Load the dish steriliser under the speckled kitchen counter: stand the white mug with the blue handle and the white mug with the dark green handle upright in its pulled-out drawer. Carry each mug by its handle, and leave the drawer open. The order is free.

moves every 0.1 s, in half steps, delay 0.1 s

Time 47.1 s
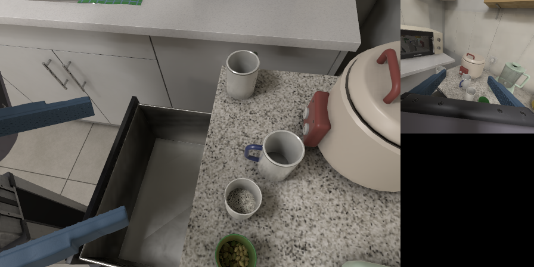C562 R471554274586528542545495411128e393470282

hold
R500504500
R500516500e500516500
R500532500e499534502
R500546500e501544498
R500554500e504546489
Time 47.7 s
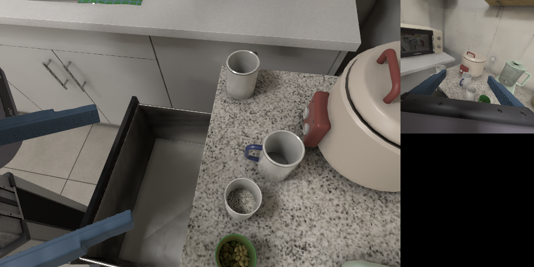C562 R471561274586528542545495411128e393476281

R500550500e503544492
R500544500e501542498
R500538500e499540504
R500540500e499542502
R500540500e499542502
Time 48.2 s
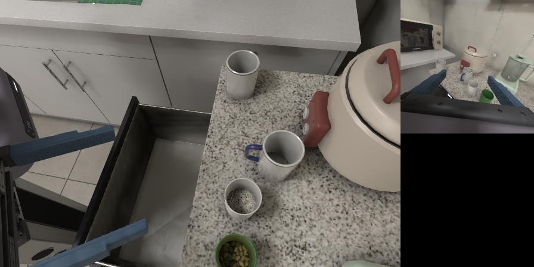C562 R471573274586528542545495411128e394488280

R500540500e499540504
R500530500e493538512
R500514500e493522512
hold
hold
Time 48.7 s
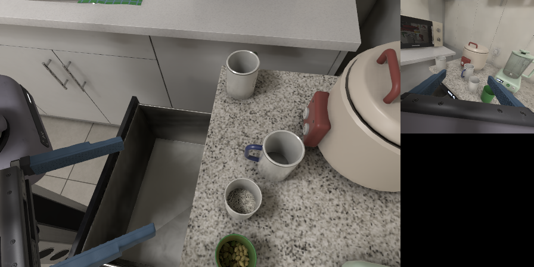C562 R471579274587528541545495411128e393495282

hold
hold
R522510510499504508460
R546518519500508519460
R562526529499512527460
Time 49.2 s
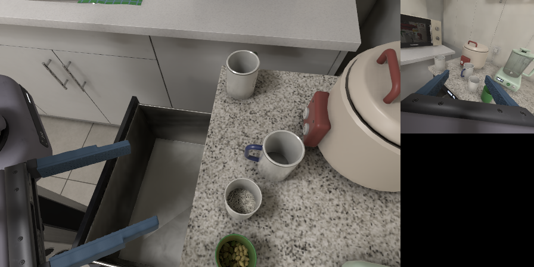C562 R474580275586532540543497410095e393495283

R569528532496518528460
R568530535496522528469
R563530538494526528500
R554528539495530526500
R543526539496532524500
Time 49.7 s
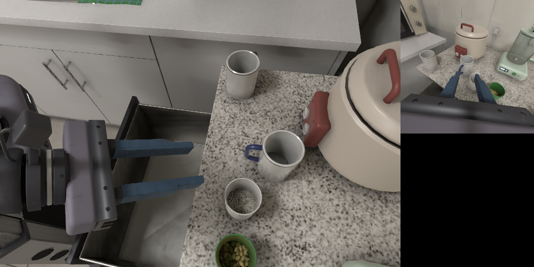C562 R493589285580556521523504403046e391493296

R534524540494532523500
R528522540496532524500
R524522540497530525500
R519520537497528525500
R516518531497524525500
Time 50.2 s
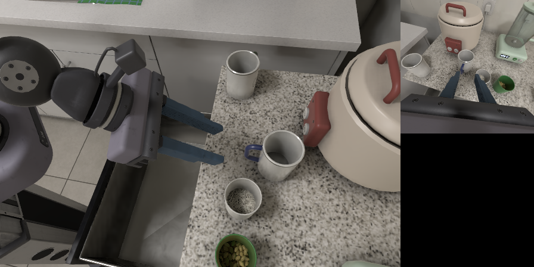C562 R501595296568573497493503400046e395493299

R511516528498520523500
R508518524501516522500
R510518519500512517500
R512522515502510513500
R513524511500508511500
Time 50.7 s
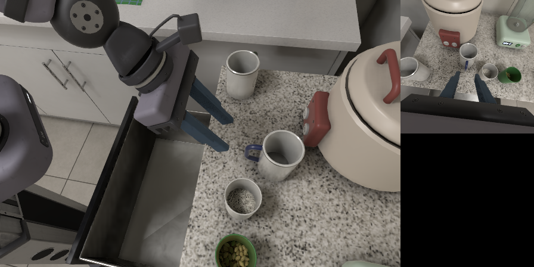C562 R504600302553584489479500402046e405495302

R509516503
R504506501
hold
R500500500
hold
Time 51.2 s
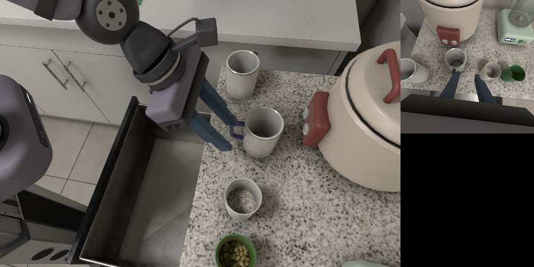C562 R505602303550586488477500403046e408496303

hold
hold
R487500523
R479502548
R486520557500498500500
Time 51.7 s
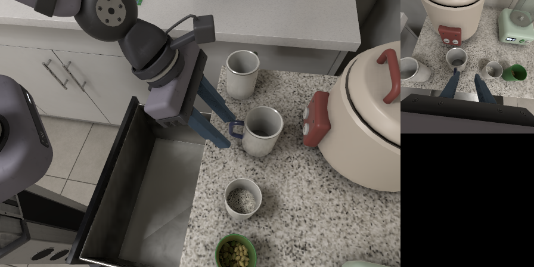C562 R503602308550586488477500403046e407496304

R501542549
R515556529502498501500
R524554511
R523546500
R522538497
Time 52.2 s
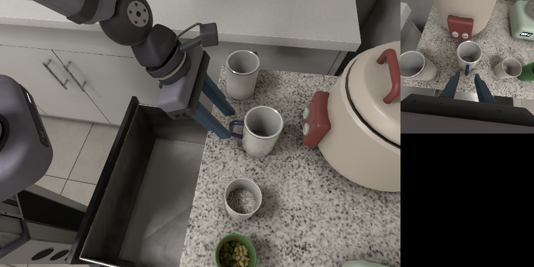C562 R506613314550586489478500402046e416499308

R520532497
R516526497
R509516499
hold
hold
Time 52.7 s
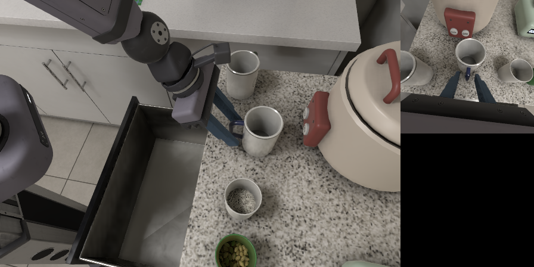C562 R510620314550586489478500402046e424504309

hold
R501500498500500500460
R501500498500500500460
R500500500500500500469
hold
R500488500
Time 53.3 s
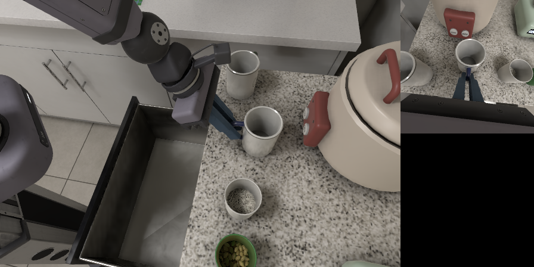C562 R510620314550586489478500402011e424504309

R501468498498500499500
R500450500
R496442505501498498500
R488444509501494498500
R476452513500492500500
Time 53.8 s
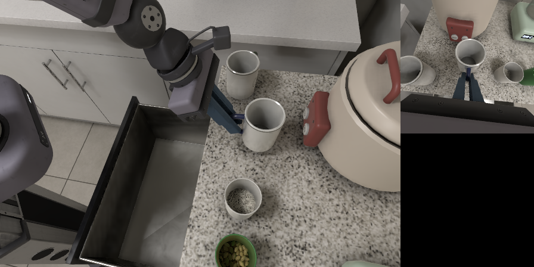C562 R510610314551586489479500402011e416499308

R476468513500494500500
R487484506
R497498501500498500500
hold
hold
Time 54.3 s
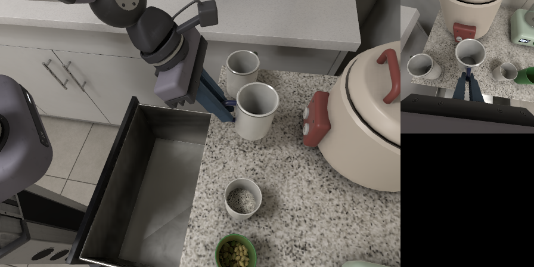C562 R506605316550586491483500401011e411497307

hold
R471490515499492497500
R442484532501482498500
R420484545501474498500
R412496555500468500500
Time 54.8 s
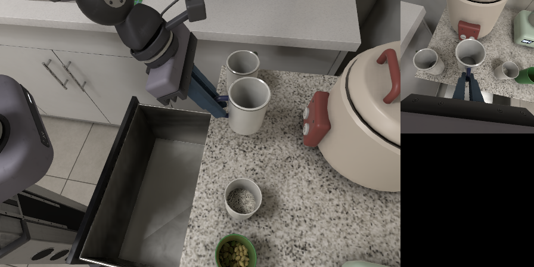C562 R498603321552586496492500400011e402494305

R415510565500464500500
R422518569500462500500
R432524571500460500500
R444530571500460500500
R456538567502460501500
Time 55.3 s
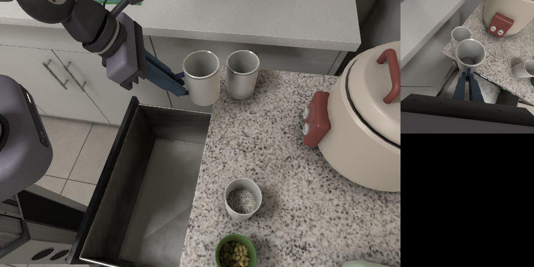C562 R479606337551585511523499403011e393493304

R467546562501460503500
R477556551499462502500
R482566538500462500500
R491580514503462499500
R498590489503466499500
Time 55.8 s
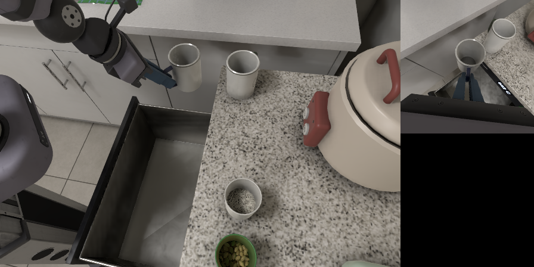C562 R471622352541586530559500419011e408497312

R502596467500472500500
R500596453500478500500
R497592444501486498500
R494592440501492498500
R493594444501494498500
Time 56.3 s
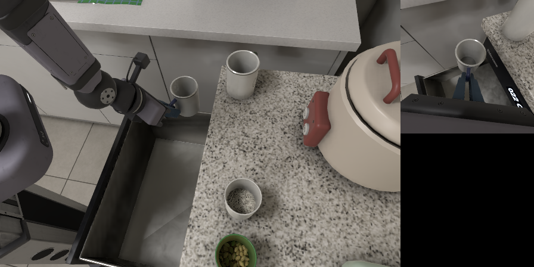C562 R470645343534586538574500433011e431510312

R491598448500494500500
R490600456
R491602465500496500500
R492606476
R492608480501496498500
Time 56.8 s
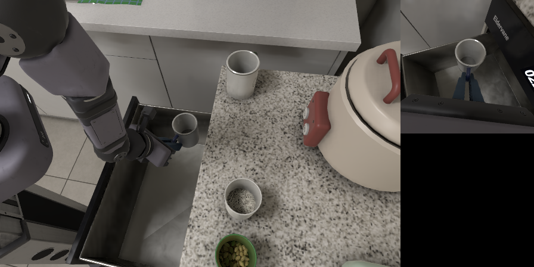C562 R468673330532586540578500437011e453536303

R493608485
R494606487500498500500
R493604491
R492600493500498500500
R493588495
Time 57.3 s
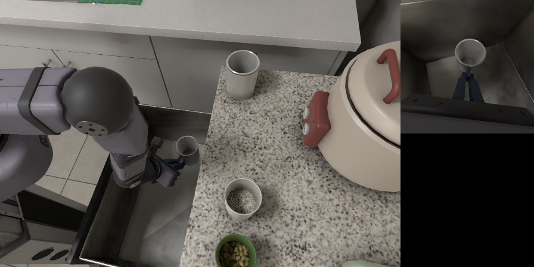C562 R466702327531586541579500439011e460567298

R495574496
R496558499
R496546499
R498534499
R500526500
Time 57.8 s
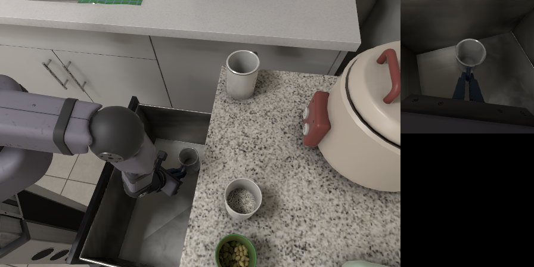C562 R465723326531586541580500439011e457588297

R500514500
hold
R498502499
hold
R498502499499500502535
hold
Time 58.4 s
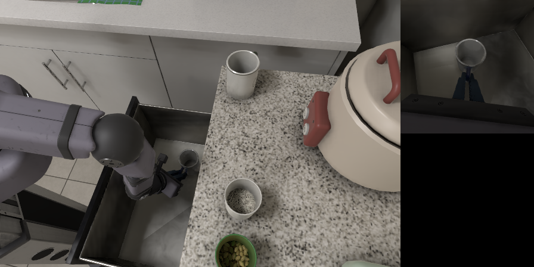C562 R465726326532585541580500440011e456590296

hold
hold
hold
R500502500
hold
